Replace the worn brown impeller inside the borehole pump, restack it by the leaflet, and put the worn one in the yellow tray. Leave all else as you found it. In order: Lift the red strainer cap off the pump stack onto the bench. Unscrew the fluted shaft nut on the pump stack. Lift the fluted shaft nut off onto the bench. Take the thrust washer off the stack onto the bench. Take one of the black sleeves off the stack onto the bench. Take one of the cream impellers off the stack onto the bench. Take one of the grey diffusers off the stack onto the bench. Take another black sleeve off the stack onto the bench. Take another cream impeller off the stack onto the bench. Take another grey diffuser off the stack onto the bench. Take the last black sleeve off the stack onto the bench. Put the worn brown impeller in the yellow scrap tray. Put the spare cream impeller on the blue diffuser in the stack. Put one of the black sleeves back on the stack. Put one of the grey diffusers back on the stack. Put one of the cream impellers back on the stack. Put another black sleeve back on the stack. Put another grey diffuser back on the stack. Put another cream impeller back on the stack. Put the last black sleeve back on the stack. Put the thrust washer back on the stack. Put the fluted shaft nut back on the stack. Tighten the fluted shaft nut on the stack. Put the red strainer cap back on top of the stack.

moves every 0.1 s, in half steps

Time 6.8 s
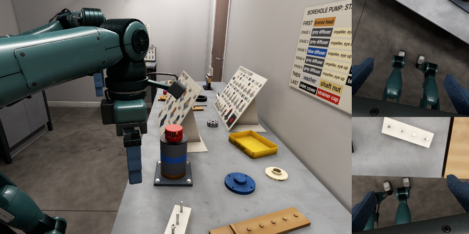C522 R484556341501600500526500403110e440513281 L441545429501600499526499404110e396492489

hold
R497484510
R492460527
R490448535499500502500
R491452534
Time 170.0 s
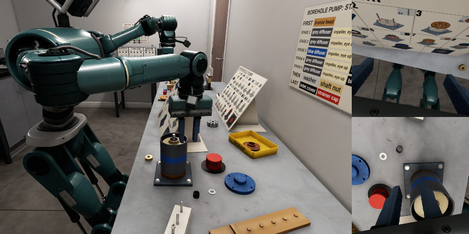C522 R514573389500600500401500483028e454519345 L495545492500600499502499400110e466492561

R532570454498516499500
R524576463498512499500
R516580474500510500500
R510578488e503520505
R504576495
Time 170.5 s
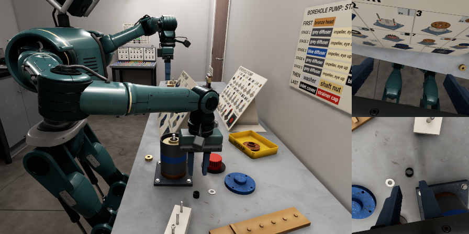C522 R520594380499600500400499494028e455526347 L495545492500600499502499400110e466491561

R501564498
R500546500
R499524502
hold
hold
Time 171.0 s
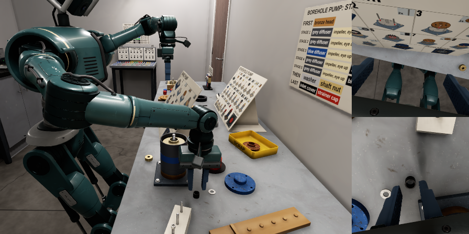C522 R520604380500600500400500494028e456530348 L495545492500600499502499400110e466491561

hold
R500516500
R500532500
R500528500
R500514500
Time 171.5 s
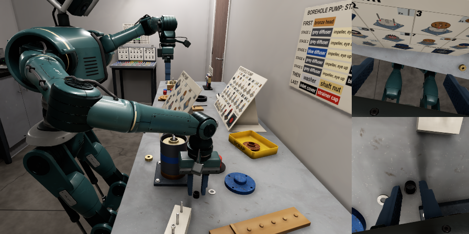C522 R520609380500600500400500494028e456531349 L495545492500600499502499400110e466491561

hold
hold
R500500500500502500487
hold
hold
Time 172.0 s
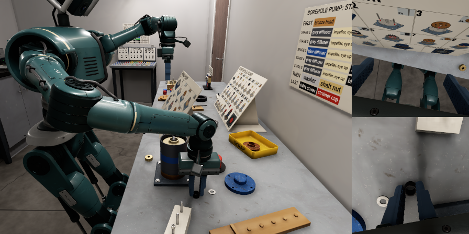C522 R520610380500600500400500495018e456532349 L495545492500600499502499400110e466491561

hold
hold
R500500500500498500495
hold
hold
R502488501
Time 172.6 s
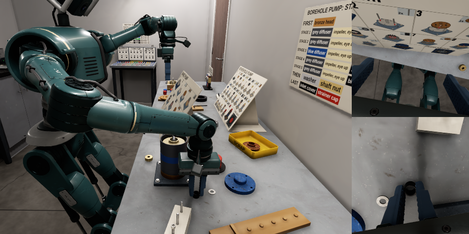C522 R520609380499600500400499494018e456532349 L495545492500600499502499400110e466491561

R502472501
R500446500
R498422499
R500408500
R498406506
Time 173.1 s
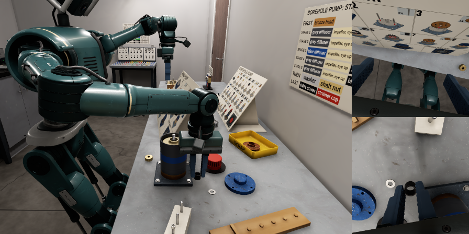C522 R520590381500600500400500494018e455526346 L495545492500600499502499400110e466491561

R490408515500496500500
R483412527500490500500e494464495 Le498500499
R472422542500484500500
R463432552500478500500
R457442563502474501500
